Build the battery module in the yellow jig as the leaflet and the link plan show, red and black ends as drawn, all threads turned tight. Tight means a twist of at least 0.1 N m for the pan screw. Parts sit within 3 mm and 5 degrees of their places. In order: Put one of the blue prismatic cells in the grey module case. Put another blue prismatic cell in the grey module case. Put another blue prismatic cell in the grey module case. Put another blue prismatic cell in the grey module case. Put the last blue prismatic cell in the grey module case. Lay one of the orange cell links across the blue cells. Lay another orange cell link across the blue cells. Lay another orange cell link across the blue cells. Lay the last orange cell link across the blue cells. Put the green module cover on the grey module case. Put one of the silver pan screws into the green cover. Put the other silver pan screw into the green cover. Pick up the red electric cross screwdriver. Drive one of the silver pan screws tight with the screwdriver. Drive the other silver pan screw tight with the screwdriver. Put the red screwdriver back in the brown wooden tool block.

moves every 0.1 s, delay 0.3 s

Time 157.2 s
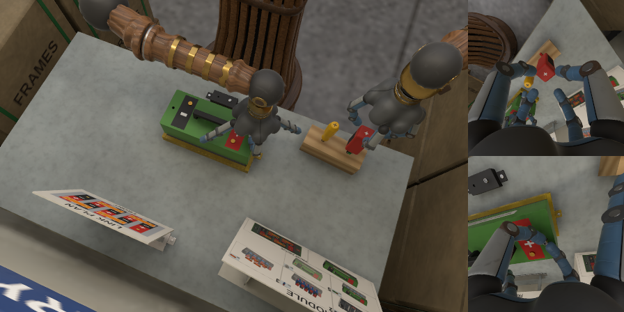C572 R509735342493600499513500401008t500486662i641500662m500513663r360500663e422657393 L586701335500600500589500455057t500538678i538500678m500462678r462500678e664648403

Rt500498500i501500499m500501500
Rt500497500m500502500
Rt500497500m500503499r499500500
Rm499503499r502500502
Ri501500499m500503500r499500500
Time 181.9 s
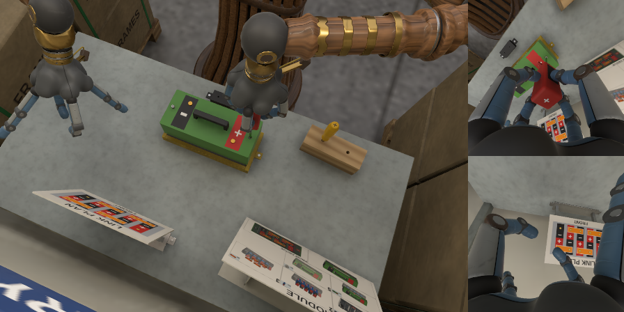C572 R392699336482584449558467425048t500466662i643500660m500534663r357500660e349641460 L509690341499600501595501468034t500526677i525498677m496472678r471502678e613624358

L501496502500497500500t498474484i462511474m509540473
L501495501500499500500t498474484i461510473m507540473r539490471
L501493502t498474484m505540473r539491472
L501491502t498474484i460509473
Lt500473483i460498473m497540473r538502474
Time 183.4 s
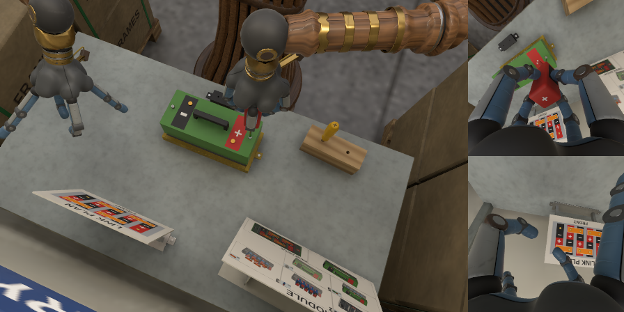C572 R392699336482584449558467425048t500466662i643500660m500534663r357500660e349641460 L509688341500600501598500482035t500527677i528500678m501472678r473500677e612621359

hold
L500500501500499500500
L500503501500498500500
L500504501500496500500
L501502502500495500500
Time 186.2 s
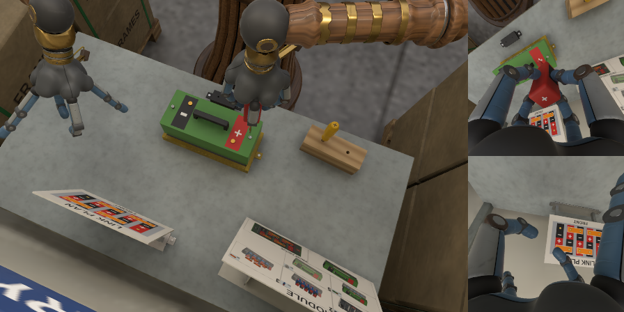C572 R392699336482584449558467425048t500466662i643500660m500534663r357500660e349641460 L508683344500600501599500489034t500526677i528501678m502472678r474499677e611617360

L459500528500509500500e456499487
L456500524500508501500e453500488
L455500519500508501500e451501490
L454500514500509501500e449503492
L453500510500509501500e450507493
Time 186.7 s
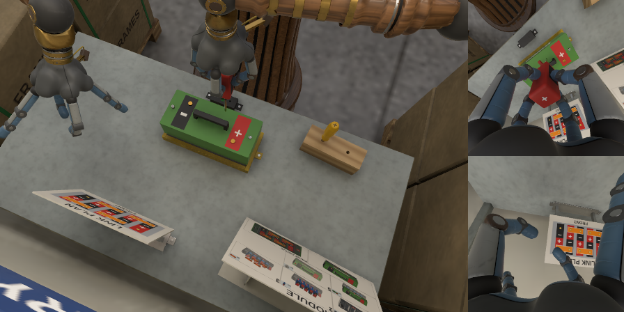C572 R392699336482584449558467425048t500466662i643500660m500534663r357500660e349641460 L488681360500600500597500474034t500526677i528501678m502472678r474499677e592613354

L454500506500508501500e451507496
L457500503500507501500e456507498
L467499501500504501500e466505500
L479499499500502501500t500473484i460502473r538498473
L492498499
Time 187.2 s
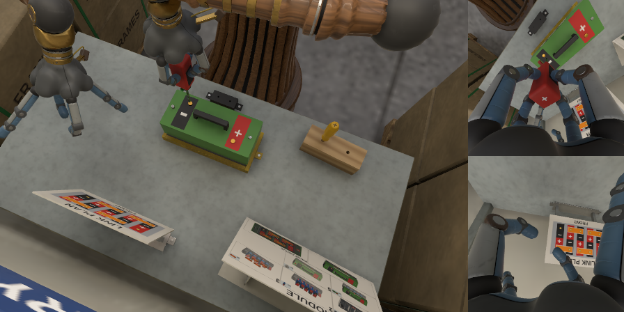C572 R392699336482584449558467425048t500466662i643500660m500534663r357500660e349641460 L462682367501600501591500459034t500526677i528501678m502472678r474499677e564614350

hold
L502498500
hold
L501500501
L501504500501497500500
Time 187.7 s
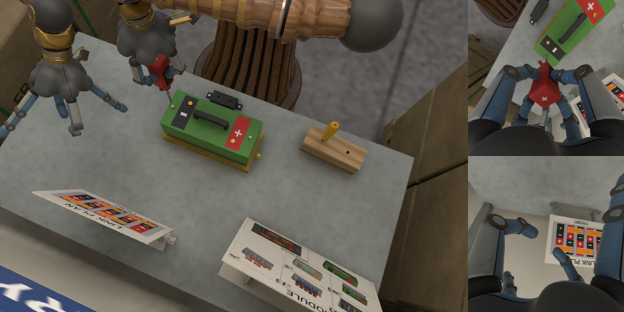C572 R392699336482584449558467425048t500466662i643500660m500534663r357500660e349641460 L451682366500600501589500455034t500526677i528501678m502472678r474499677e554615350

L502507499502496500500
L502508499501497500500
L502508500
L502506501
L501505501
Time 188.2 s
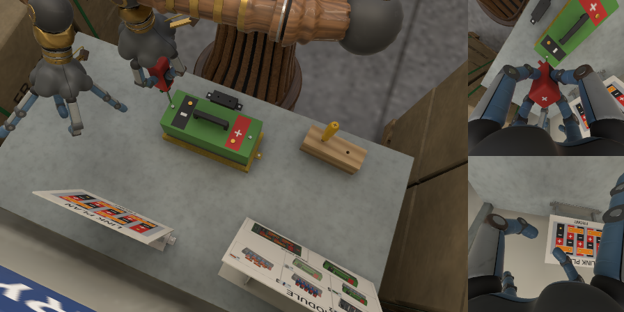C572 R392699336482584449558467425048t500466662i643500660m500534663r357500660e349641460 L451685366500600503591501459034t500526677i528501678m502472678r474499677e554618349

L501503501
L502502501e498501500
L502502501e499501500
L502503500e499504499
L501504500e497504499
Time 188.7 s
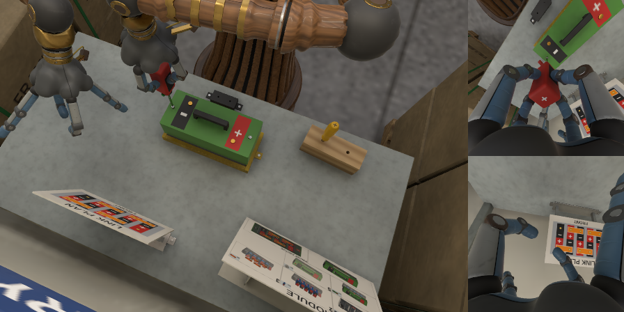C572 R392699336482584449558467425048t500466662i643500660m500534663r357500660e349641460 L450689366500600503591501459034t500526677i528501678m502472678r474499677e554619349

hold
L502505500
hold
hold
hold
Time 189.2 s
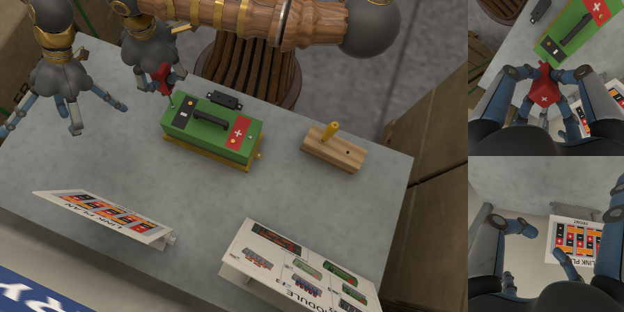C572 R392699336482584449558467426048t500466662i643500660m500534663r357500660e349641460 L450689366500600502591501459034t500526677i528501678m502472678r474499677e553619349

hold
L501504501
hold
hold
L502504500
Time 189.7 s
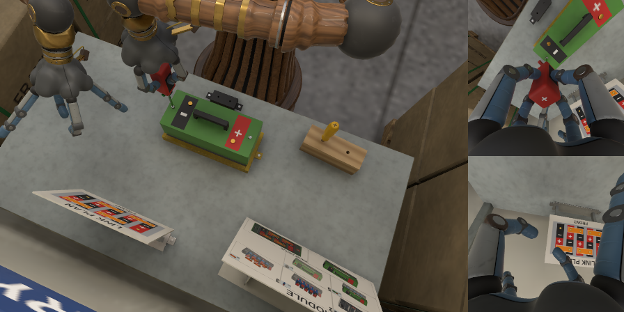C572 R392699336482584449558467426048t500466662i643500660m500534663r357500660e349641460 L451689366500600503591501459034t500526677i528501678m502472678r474499677e554619349

hold
hold
hold
L502504501
hold
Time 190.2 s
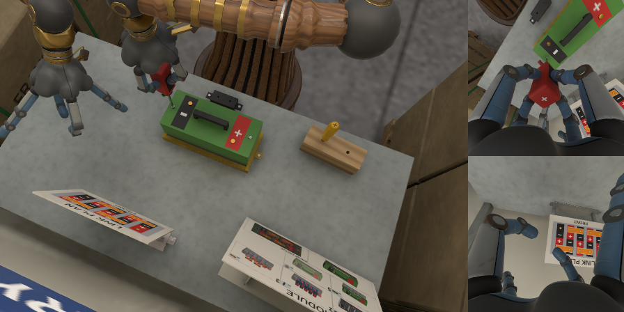C572 R392699336482584449558467426048t500466662i643500660m500534663r357500660e349641460 L451689366500600502591501459034t500526677i528501678m502472678r474499677e554619349

hold
L501504500
hold
hold
L502504501
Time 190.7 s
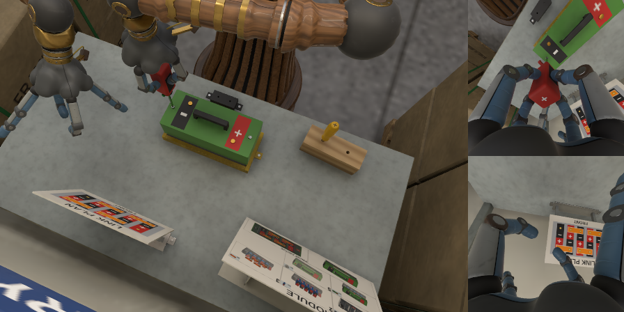C572 R392699336482584449558467426048t500466662i643500660m500534663r357500660e349641460 L451689366500600502591501459034t500526677i528501678m502472678r474499677e554619349

Li460500473m499541472r538499474
hold
hold
hold
L502504500
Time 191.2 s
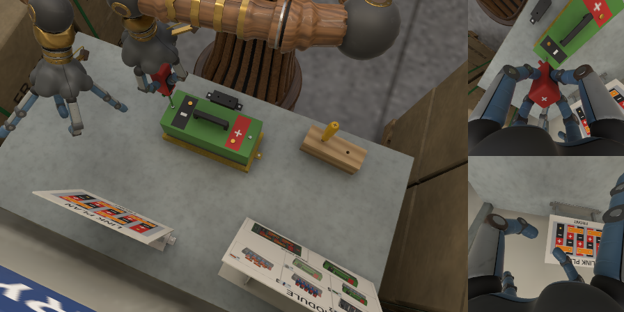C572 R392699336482584449558467426048t500466662i643500660m500534663r357500660e349641460 L451690366500600502591501459034t500526677i528501678m502472678r474499677e554619349

hold
hold
L501504501
hold
hold
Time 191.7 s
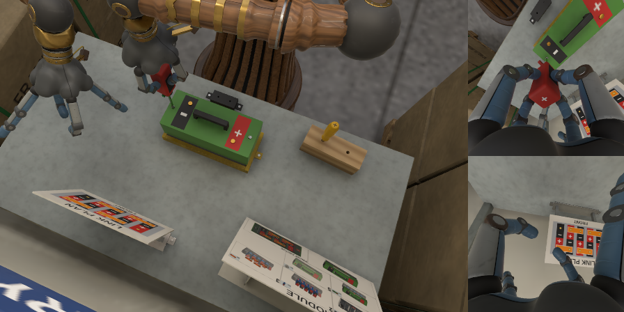C572 R392699336482584449558467426048t500466662i643500660m500534663r357500660e349641460 L451690366500600502591501459034t500526677i528501678m502472678r474499677e554619349

L502504500
hold
hold
hold
L502504501
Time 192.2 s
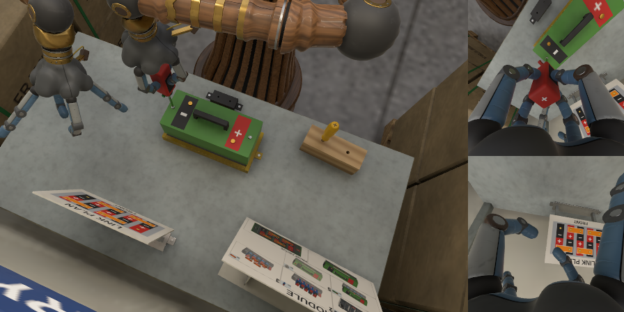C572 R392699336482584449558467426048t500466662i643500660m500534663r357500660e349641460 L451690366500600502591501459034t500526677i528501678m502472678r474499677e554620348

hold
hold
hold
Li461503474m502541472r538497474
hold
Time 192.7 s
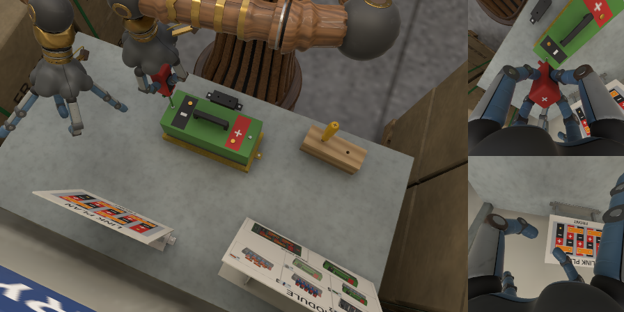C572 R392699336482584449558467426048t500466662i643500660m500534663r357500660e349641460 L451690366500600502592501460034t500526677i528500678m501472678r473500677e554620348

Li462505475m506541472r539495474
L501504500i463507475m508541472r540493473
Li464509476m511541472r541491473
hold
Lt499473484i464510476m511541472r541490473
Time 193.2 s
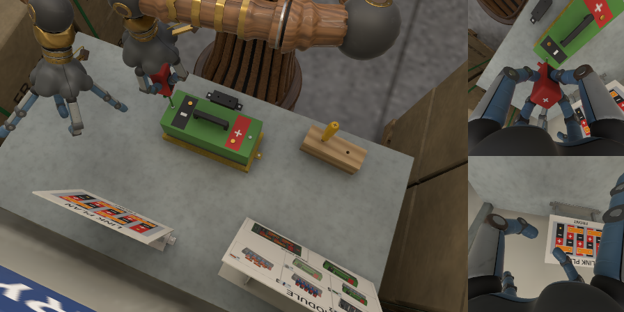C572 R392699336482584449558467426048t500466662i643500660m500534663r357500660e349641460 L451690366500600502592501461034t500526677i525497677m495472677r471503678e554619349

L502504500501502500500
L502502501501497500500t499473484i464511476m512541472r541489473
L502500501500492500500
L502499501500490500500t499473483i464511475m512541471r540489472
L502498501500491500500t499473484r541490472
L502498502500492500500t499473483r540491472e498497501
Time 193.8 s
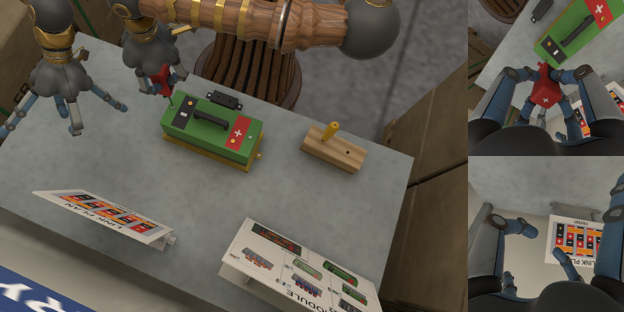C572 R392699336482584449558467425048t500466662i643500660m500534663r357500660e349641460 L450690366500600502594501465034t500526677i526498677m497472678r472502678e554619349

L502497502500493500500t499473484i461508474m506541472r539492473
L502496502500496500500t499473484
L502495501500498500500t499473484i460505473m502541472r537494474
L502493501t499473484r536495475
L502491501t499473484
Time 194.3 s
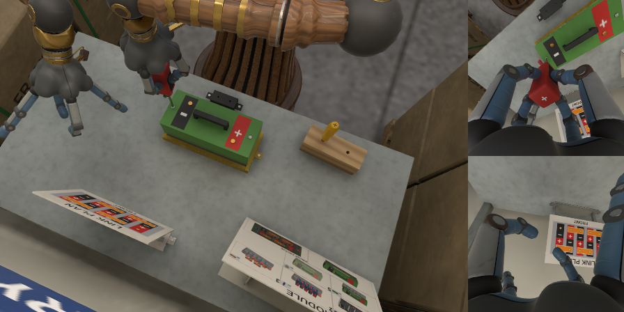C572 R392699336482584449558467425048t500466662i643500660m500534663r357500660e349641460 L450690366500600503599500484034t500526677i529502678m504472678r475498677e554617349

Lt499473483i459504472m500541472r536496475
L501491501i459497472m495540473r537503474
hold
hold
L502503501500499500500
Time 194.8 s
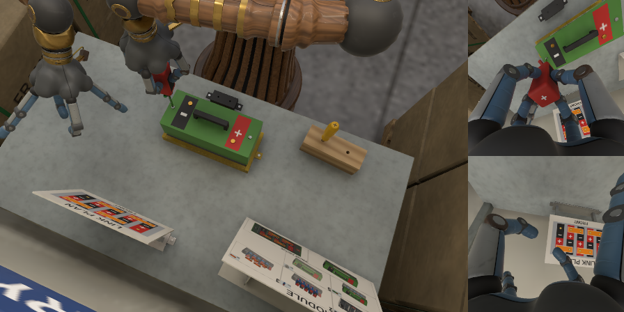C572 R392699336482584449558467425048t500466662i643500660m500534663r357500660e349641461 L451690366501600503599500487034t500527678i529503678m505472678r475497677e554617349

L502507500500497500500
L502504500500496500500
L502499500500496500500
L502497501500496500500e499498501
L501497501500497500500i459500473m498540473r538500474
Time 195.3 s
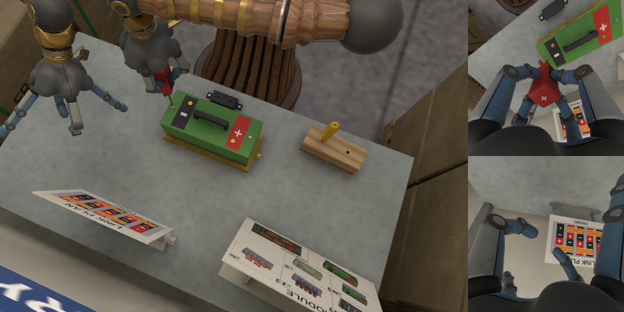C572 R392699336482584449558467425048t500466662i643500660m500534663r357500660e349641460 L451689366500600502599500488034t500526677i529502678m503472678r474499677e554617349

L501496501
L502495501e498509497
L502496500
hold
hold
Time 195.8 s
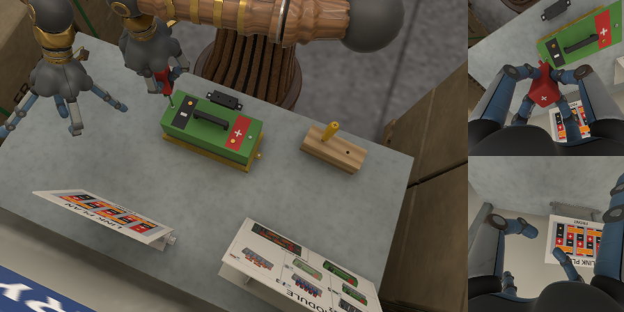C572 R392699336482584449558467426048t500466662i643500660m500534663r357500660e349641460 L451689366500600503600500494034t500526677i529502678m504472678r475498677e554615350

hold
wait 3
Li459501473m499540473r537499474
L502498501
hold
hold
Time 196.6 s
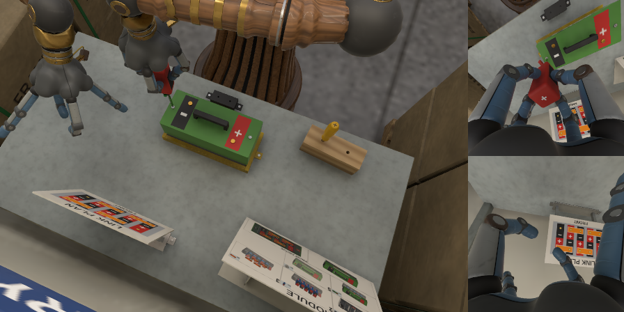C572 R392699336482584449558467425048t500466662i643500660m500534663r357500660e349641460 L451688366500600503600500494034t500526677i529502678m504472678r475498677e554617349

Rt500498503m500503504 L502489500
Rt500494509m500509511 L504480500
R502498500t500488515m500514515 L511471496
Rt500489512m500512512 L520466491500501500500e517488503
L532474485500502500500e529491502
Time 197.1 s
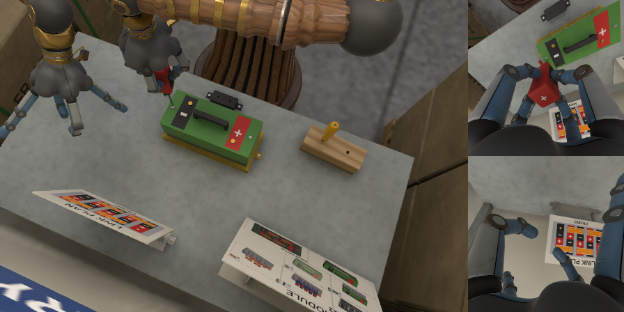C572 R392699336482584449558467425051t500465664i643500660m500535665r357500660e349641460 L451686366500600503600500494034t500526677i529502678m504472678r475498677e554616350

R502499501 L542485480500503500500e539498500
L546495477500504500500e543507498
L547502477500504500500e543510499
Rt500498501 L547505479500504500500e543511501
L547505480500504499500e542511503
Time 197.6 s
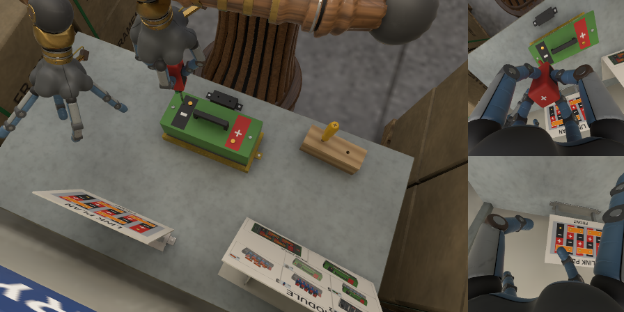C572 R392699336482584449558467426076t500453678i643500660m500549679r357500660e349641460 L464674359500600502600500491034t500526677i529502678m504472678r475498677e568612351

L548505482500504499500e541511505
L548505483500504499500e542511507
L549505484500504500500e541513509
L550505486500504500500e541512512
L550505487500503499500e540511514
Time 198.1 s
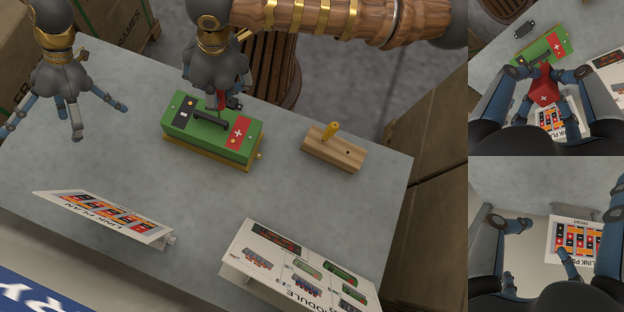C572 R392699336482584449558467426078t500451679i643500660m500549679r357500660e349641460 L490677348500600502599501483034t500526677i529502678m504472678r475498677e594617353

L549505488500503499500e538512515
L549505490500504499500e538513517
L550505492500504499500e537513519
L550504493500504499500e536512521
L550505494500504500500e535513523
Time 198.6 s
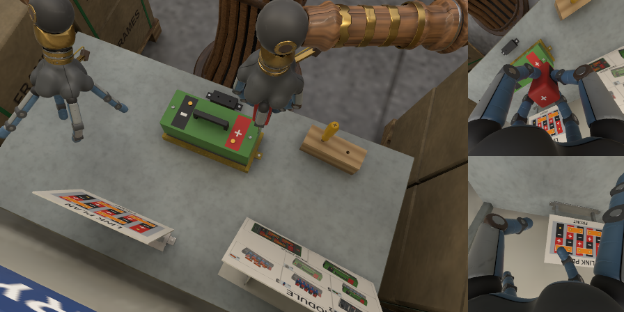C572 R392699336482584449558467426079t500451679i643500660m500549679r357500660e349641460 L518680340499600502597501476034t500526677i529503678m504472678r475498677e619624361

L551505495500504500500i459501473r537498474e534513525
L551505496500504499500e531509526
L550504497500504499500e529493532
L550504499500504499500e527490534
L550504501500503499500e526503531
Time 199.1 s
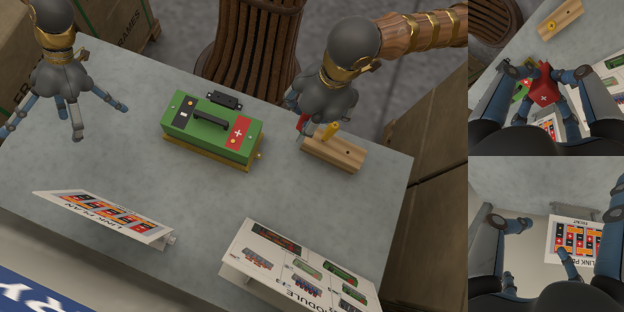C572 R392699336482584449558467426079t500451679i643500660m500549679r357500660e349641460 L549684335499600503594502467034t500526677i529503678m505472678r475497677e644632379

L549506501500503500500e524512529
L547511500500503499500e521515526
L541515501500502499500e517516522
L525517502e510513513
L511516502e504511504
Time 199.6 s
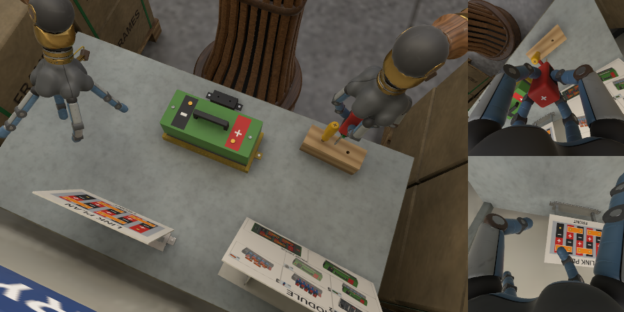C572 R392699336482584449558467426079t500451679i643500660m500549679r357500660e349641460 L577689335499600503592502461034t500526677i529503678m505472678r475497677e660635399

L502509502e500504499
hold
hold
hold
L500498501
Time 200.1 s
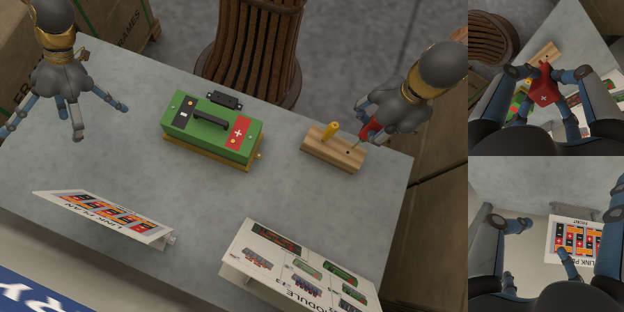C572 R392699336482584449558467425079t500451679i643500660m500549679r357500660e349641460 L587697335500600503591502459034t500526677i529503678m505472678r475497677e663640404

hold
L498498501
hold
hold
hold
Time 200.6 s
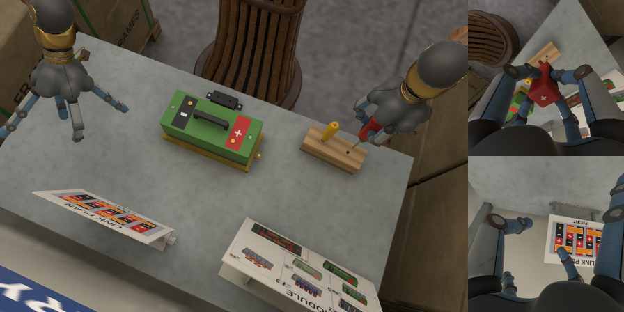C572 R392699336482584449558467425079t500451679i643500660m500549679r357500660e349641460 L587697335500600503591501459034t500526677i529503678m505472678r475497677e663639403

L499501501500497500500
L498505500501495499500
L498511500501495499500
L499516500
L499515501500498500500
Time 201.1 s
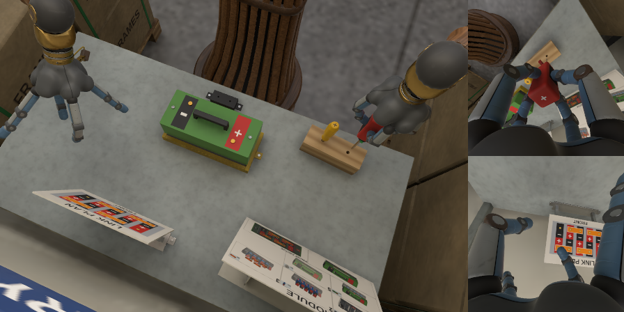C572 R392699336482584449558467425079t500451679i643500660m500549679r357500660e349641460 L587697335500600503592501461034t500526677i529503678m505472678r475497677e663640403

L500512502
R500499502499500500500 L500512502e499504498
L499514502
L499517502
L500519501
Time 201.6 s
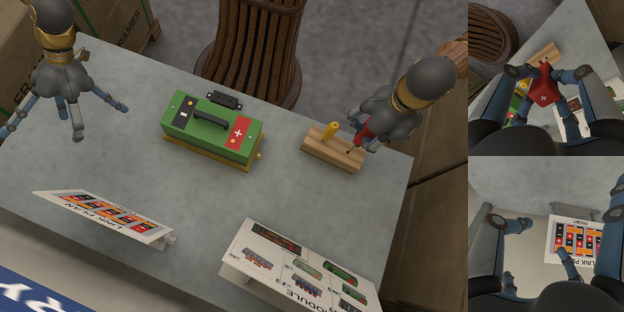C572 R392699336482584449558467426079t500451679i643500660m500549679r357500660e349642460 L586706334501600504594501466034t500526677i529503678m505472678r475497677e663644402

L500520502
L500518502
L499513502
L499510501t500480489i468501481m499532481r529499482e498504496
Lt500493497i488501495m500512495r511500495
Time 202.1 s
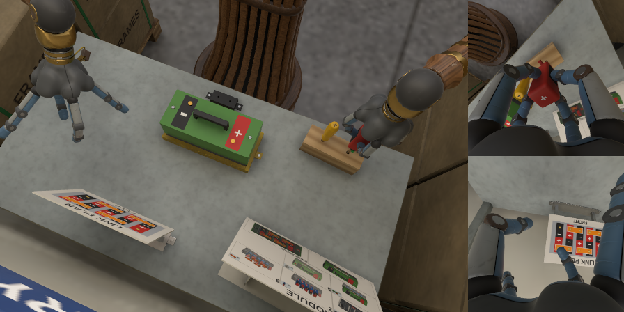C572 R393699336482584448558467426079t500451679i643500660m500549679r357500660e349642460 L586717334501600504594501466034t500526677i529503678m505472678r475497677e663650402

L499500502t500501500i500500501m500499500r499500500
Lt500501500i501500500
Lt500501500i501500500m499498500r498500500
Lt500502499i501500499m500499499r498500499
Lt500506500i505499499m499495500r493500500
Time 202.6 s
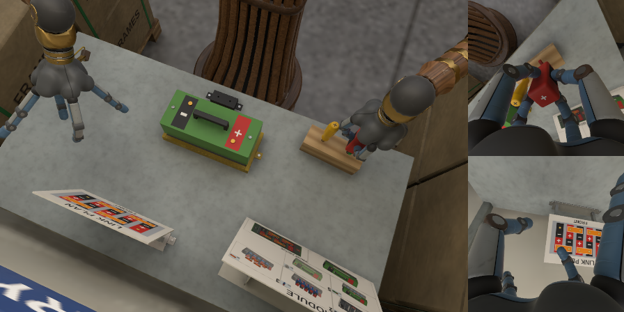C572 R392699336482584448558467426079t500451679i643500660m500549679r357500660e349641460 L586722334501600504594501466037t500528678i531503679m505471678r474497677e663652402

Lt500509500i507498499m497492500r491501501
Lt500507501i506498500m496494501r492502502
Lt500503501i503498501
Li500499501m498499501
Lr499501500
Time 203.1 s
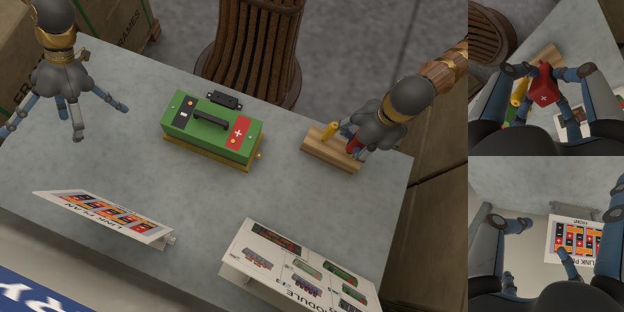C572 R393699336482584448558467426079t500451679i643500660m500549679r357500660e349641460 L586722334501600504594501466052t500536678i537502678m503464678r466498678e663652402

L500499501m499500500
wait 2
L499489502
L499477502
L500464502
L499455503498500500500e499473501
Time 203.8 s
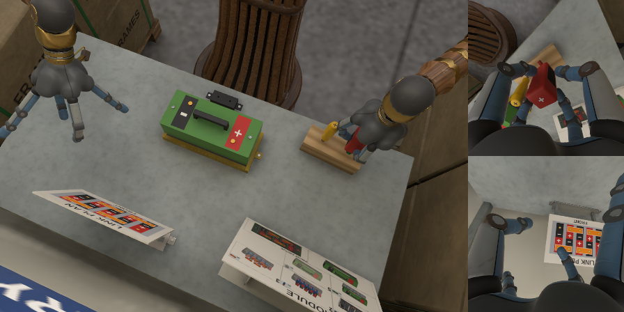C572 R393699336482584448558467426079t500451679i643500660m500549679r357500660e349641460 L586722334501600504594501466055t500537679i538500679m500462679r463500679e663652402

L499458507492500499500
L498465512485501498500
L498470515482501497500
L497473515482500497500
L497475515483500498500
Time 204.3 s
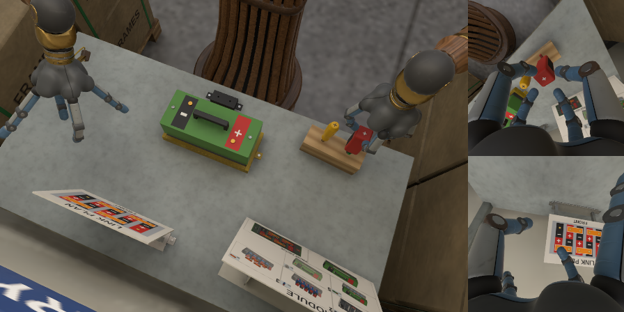C572 R392699336482584448558467426079t500451679i643500660m500549679r357500660e349641460 L586701336502600495594496466055t500537679i538500679m500462679r463500679e665640408

L497477515484500498500e507490521
L497481514488500499500e505490517
L498485511492500499500
L499491506
hold
